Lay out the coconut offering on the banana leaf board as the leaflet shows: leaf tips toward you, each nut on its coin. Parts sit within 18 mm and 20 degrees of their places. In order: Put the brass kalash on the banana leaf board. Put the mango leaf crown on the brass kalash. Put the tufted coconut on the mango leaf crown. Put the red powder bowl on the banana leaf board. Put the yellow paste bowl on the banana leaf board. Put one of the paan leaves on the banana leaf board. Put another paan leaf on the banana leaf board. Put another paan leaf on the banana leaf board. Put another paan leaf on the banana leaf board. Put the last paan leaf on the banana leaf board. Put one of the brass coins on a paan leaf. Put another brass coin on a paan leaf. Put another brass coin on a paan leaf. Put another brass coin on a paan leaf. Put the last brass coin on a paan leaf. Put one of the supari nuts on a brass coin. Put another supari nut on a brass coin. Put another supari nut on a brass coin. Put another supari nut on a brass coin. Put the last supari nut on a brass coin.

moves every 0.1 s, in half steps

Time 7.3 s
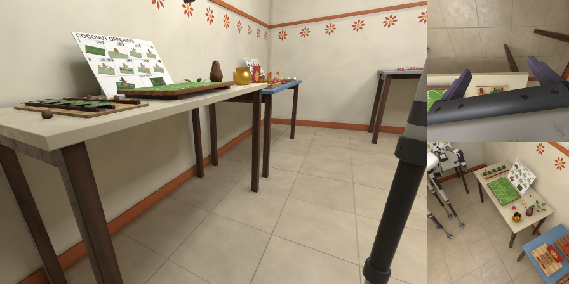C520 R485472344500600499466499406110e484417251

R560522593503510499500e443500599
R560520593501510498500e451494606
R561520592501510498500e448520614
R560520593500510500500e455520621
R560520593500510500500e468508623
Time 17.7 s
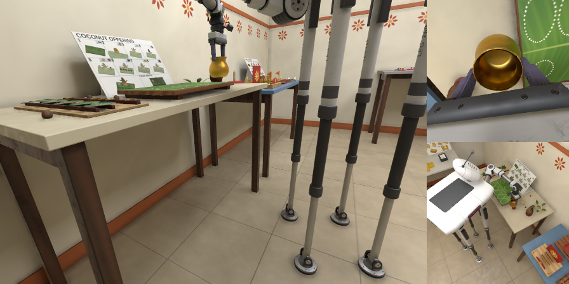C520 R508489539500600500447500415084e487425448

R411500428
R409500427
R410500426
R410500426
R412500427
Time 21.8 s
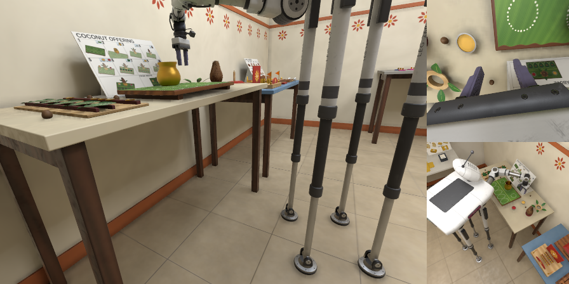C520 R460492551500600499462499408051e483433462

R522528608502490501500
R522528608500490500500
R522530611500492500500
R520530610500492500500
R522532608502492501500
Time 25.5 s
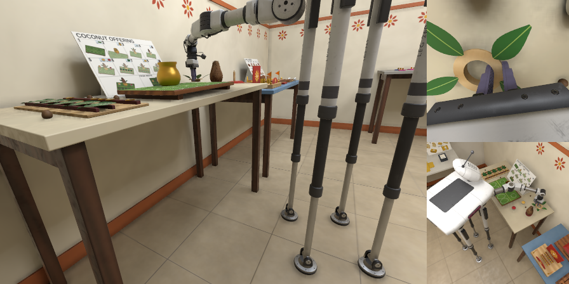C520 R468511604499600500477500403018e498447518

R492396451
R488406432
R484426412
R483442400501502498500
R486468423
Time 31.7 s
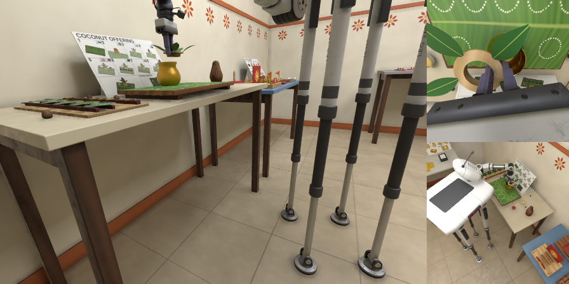C520 R451482494500600500470500405019e500429417

R480524426500488500500
R486532457500492500500
R493524481
hold
hold
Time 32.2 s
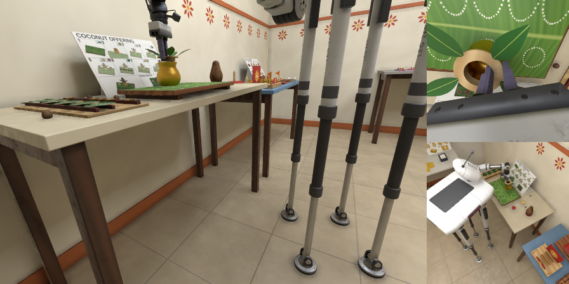C520 R448487483500600500476500403019e504431411

R500500500
R499502502
R495510504
R490520508
R491522506
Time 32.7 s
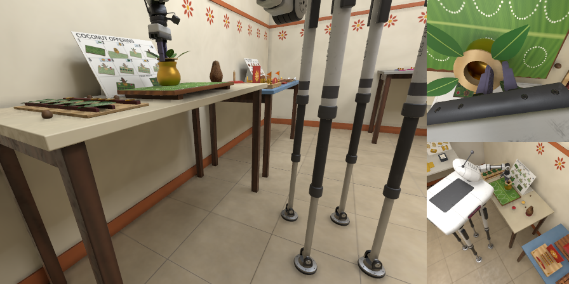C520 R447489483501600500476500403019e503432411

R495520504
R499512502
R499506502500500500517
hold
R500502500
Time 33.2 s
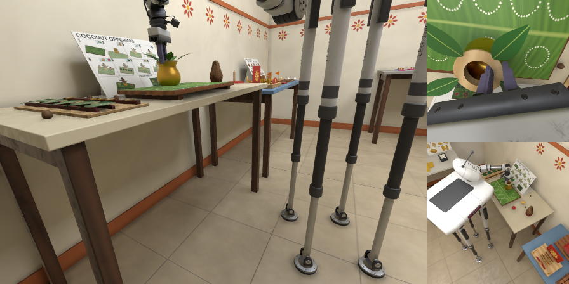C520 R446491484501600500476500403019e502434412

hold
hold
hold
hold
hold
R500478500
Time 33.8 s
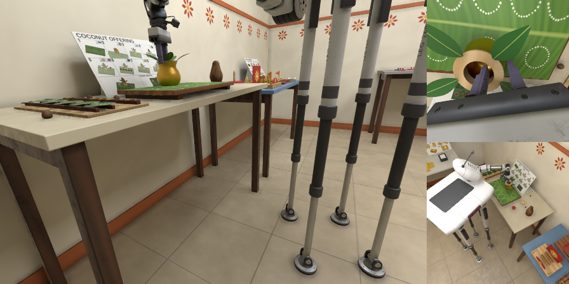C520 R446491484500600500476500403036e502434412

R504456505
R517434521499504502500
R534430539499506502540
R553448562500508500540
R563474578500508500540
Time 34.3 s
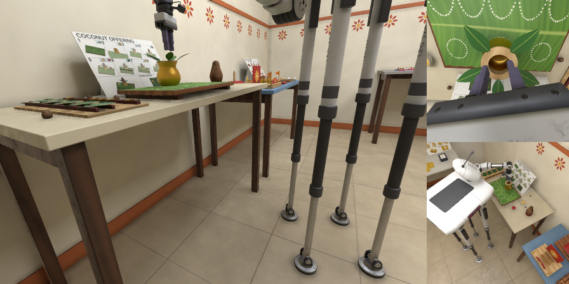C520 R455477493500600500472500404040e502426415

R568494589500508500540
R565500594500508500540
R559504595501508498540
R555504597501508498535e467490567
R554506599500508500500e469486571
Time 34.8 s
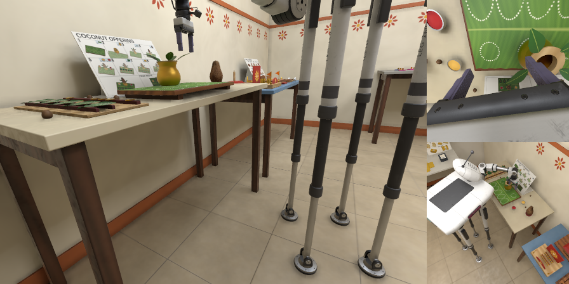C520 R469478515500600500466500406103e494424428

R553504600500508500500
R552504602500508500500
R550504601501508498500
R550506601501508498500
R549506603500508500500
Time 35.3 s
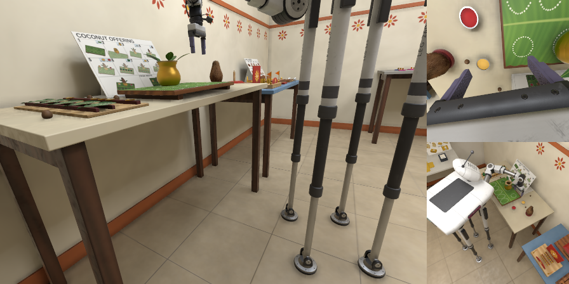C520 R482479541500600500459500409110e487422450

R549506603500508500500
R548504602502508501500
R548504602502506501500
R548506602500508500500
R548508602500508500500
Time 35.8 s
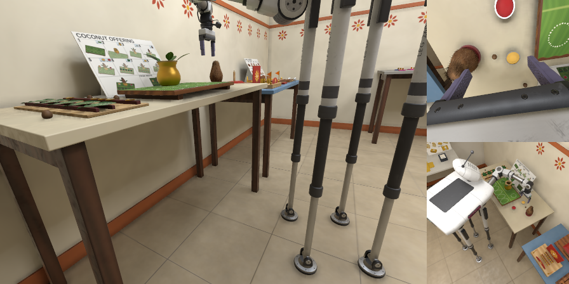C520 R496480570500600499452499412110e486422477

R548510602500508500500
R545514598500506500500
R542518588503506499500
R530524566503506499500
R519526544
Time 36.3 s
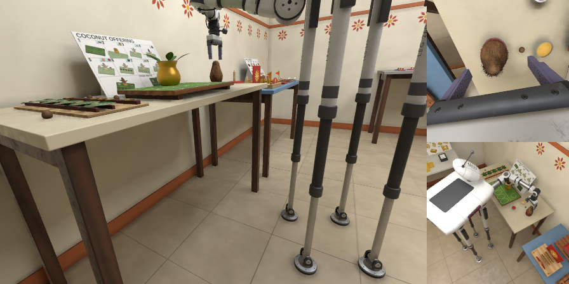C520 R506484591500600500448500415110e491426501

R509518523500502500500
hold
hold
hold
R496526502
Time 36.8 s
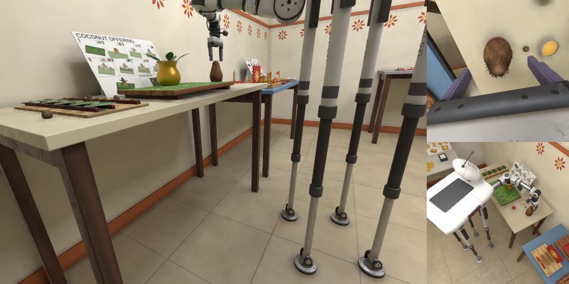C520 R507486593500600500447500415110e492427504

R494556506
R496582507
R497588505
R499576502
R500552500
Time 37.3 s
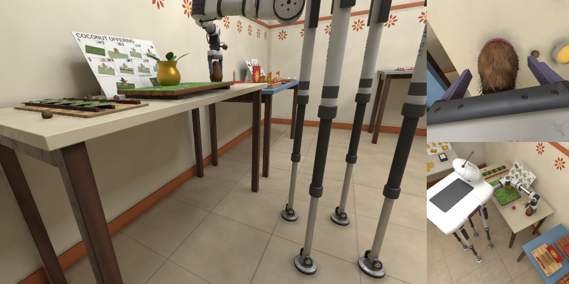C520 R505505594500600500447500415110e491437505

R500526500
hold
hold
R500500500500500500460
R500500500500500500460
R500500500500500500460
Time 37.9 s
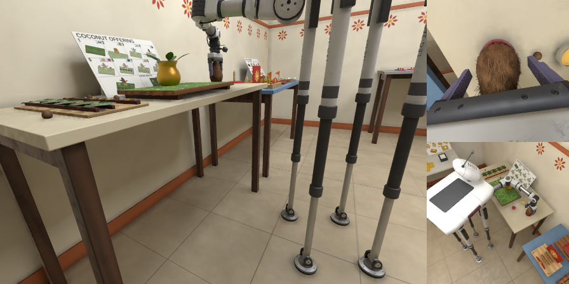C520 R505507594500600500447500415104e491438506

hold
R500500500500500500471
hold
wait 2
R501478498
R497452493
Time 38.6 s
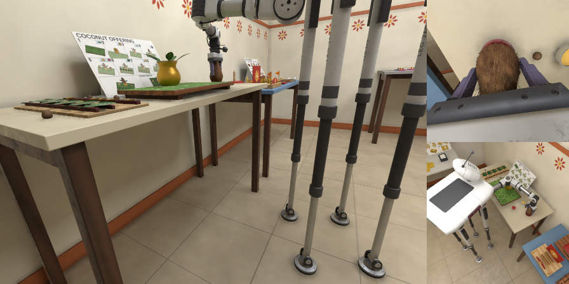C520 R506507594500600500447500415081e491438505

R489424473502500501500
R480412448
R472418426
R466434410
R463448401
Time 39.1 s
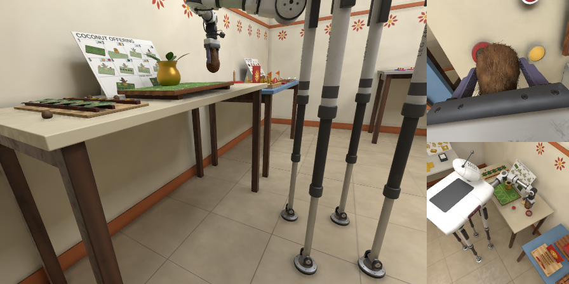C520 R500488580500600500447500415081e487427490

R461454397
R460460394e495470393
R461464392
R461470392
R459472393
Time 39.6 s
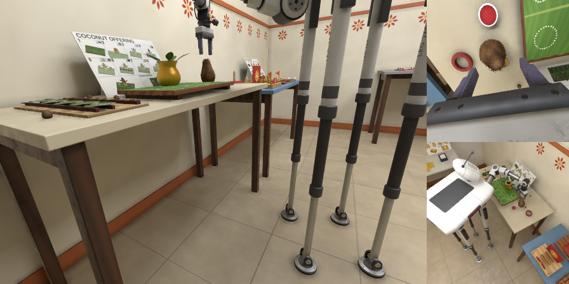C520 R491478553500600500447500415077e486421462

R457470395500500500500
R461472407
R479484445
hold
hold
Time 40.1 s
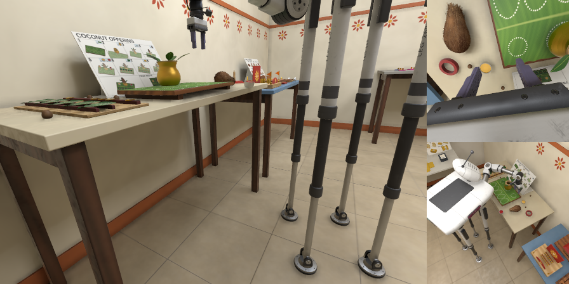C520 R484473535500600501447500415068e489420445

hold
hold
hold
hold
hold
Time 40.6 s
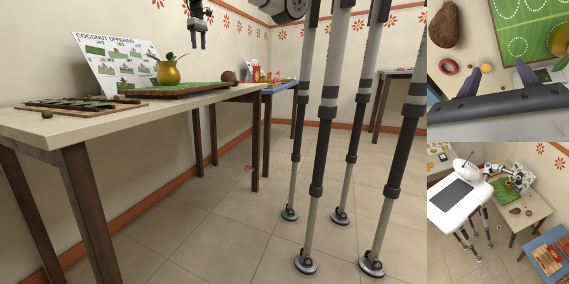C520 R484473536500600500447500415068e489420445

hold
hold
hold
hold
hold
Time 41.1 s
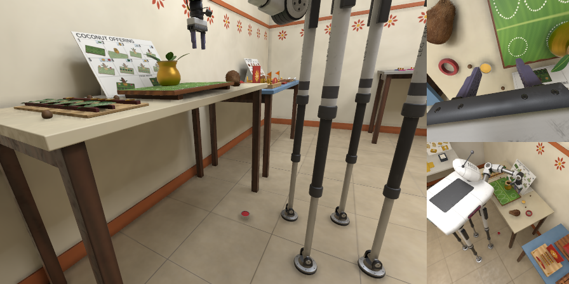C520 R484473536500600500447500415068e489420445

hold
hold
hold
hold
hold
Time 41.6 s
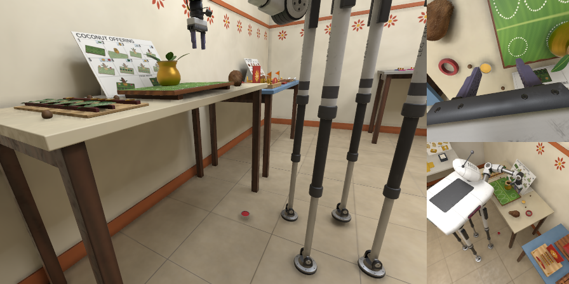C520 R484473536500600500447500415068e489420445

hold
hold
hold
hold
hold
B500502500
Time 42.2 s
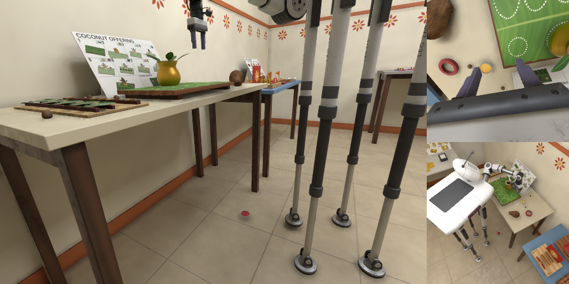C520 R484473536500600500447500415068e489420445

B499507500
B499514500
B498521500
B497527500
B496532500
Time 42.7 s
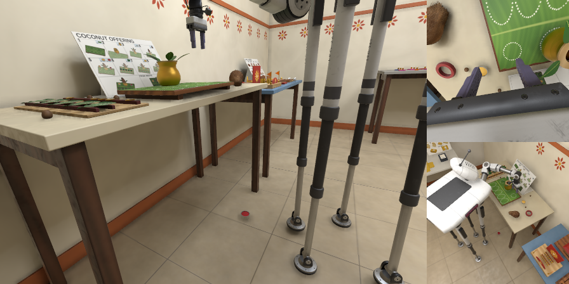C520 R483474528500600500447500415068e489420437

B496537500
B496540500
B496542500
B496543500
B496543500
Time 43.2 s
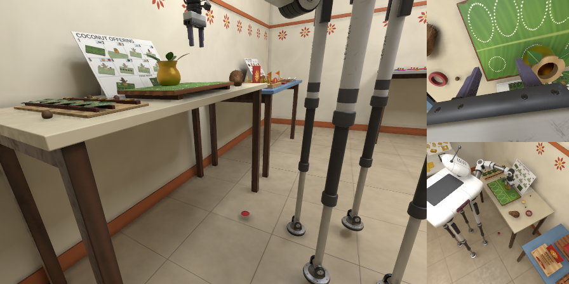C520 R482474510500600500447500415068e488420417

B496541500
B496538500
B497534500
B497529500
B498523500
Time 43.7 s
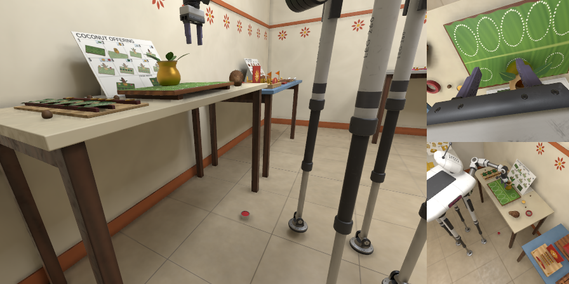C520 R481473490500600500447500415068e487420398

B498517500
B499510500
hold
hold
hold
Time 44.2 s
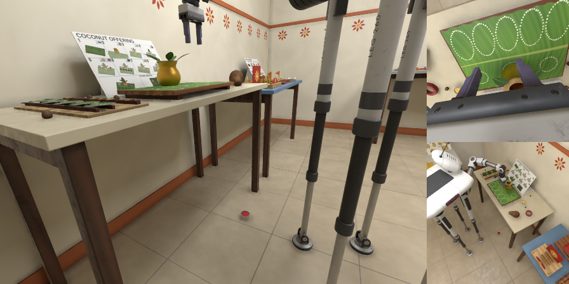C520 R481473484500600500447500415068e487420393

hold
hold
R511504509502506504540
R524510521506512509540
R539518536512518515540
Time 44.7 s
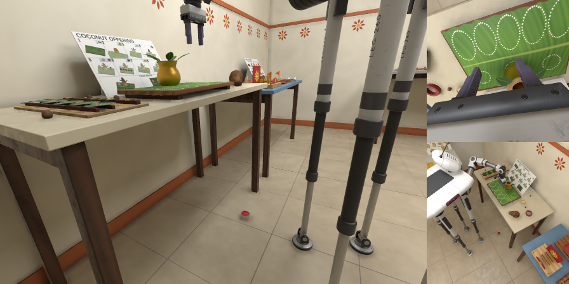C520 R483474486497600502444500417068e486420394

R549522545516522520540
R555524551517526521528
R558524553520528521500
R558526553521528519500
R561526553521528519500
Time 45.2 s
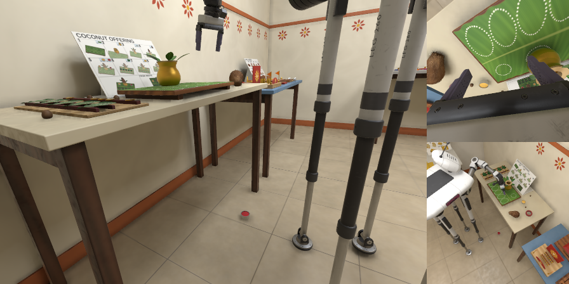C520 R497481498482596519427500432110e485421399

R560524554522528517500
R560522554525528517500
R560524554526528515500
R562524556524528514500
R560524557524528514500
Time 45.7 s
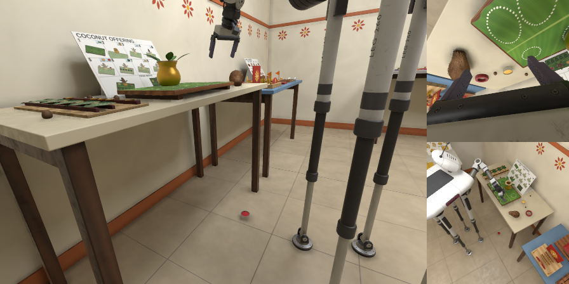C520 R512487512477587543412500452110e483425408

R559524559526528512500
R557526559527528511500
R555528561528526509500
R552530563527526506500e491570539
R548530566527528506500
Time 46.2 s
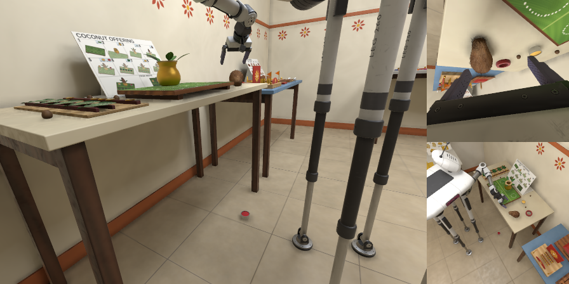C520 R527494527483572567403500475110e480437419

R539532564528526504500
R529530560527524503500
R519528551521520502500
R508520539513514502500
R500512522507506500500
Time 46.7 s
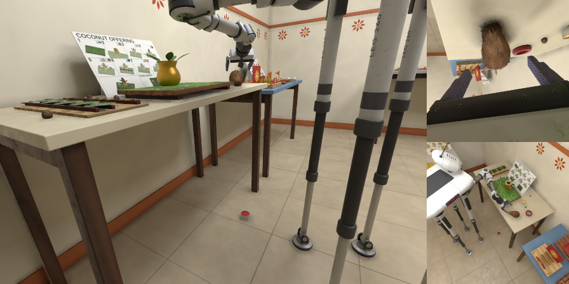C520 R534501541496558581400500495110e480453425

hold
hold
R500500500
R499502504500502500500
R502516523500508500500
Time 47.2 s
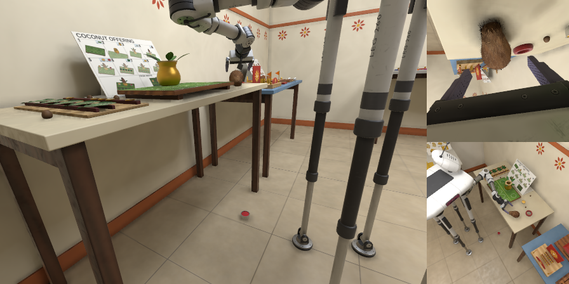C520 R534502542497557582400500496110e480454425

R501532546500512500500
R503548564500512500500
R503552572500510500500
R504544563
R502530544
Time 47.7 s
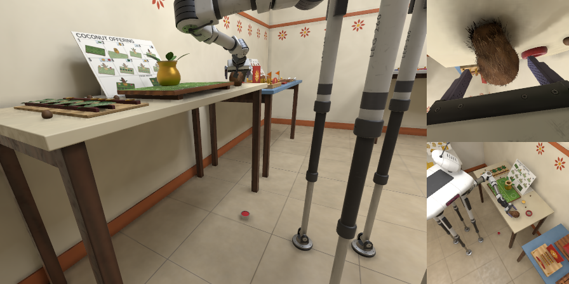C520 R535512557504557582400500505110e483459436

R502516523
hold
R500500500
R499500497500500500460
R500500500500500500460
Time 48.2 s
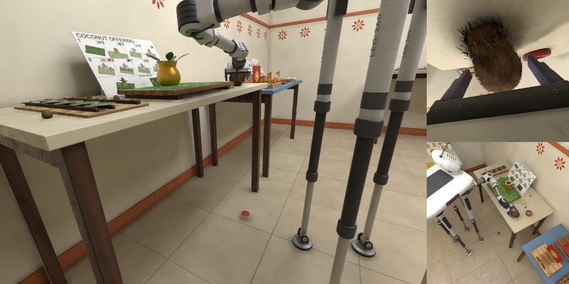C520 R535514560504557582400500505110e483460439

R500500500500500500460
hold
R500500500500500500466
hold
hold
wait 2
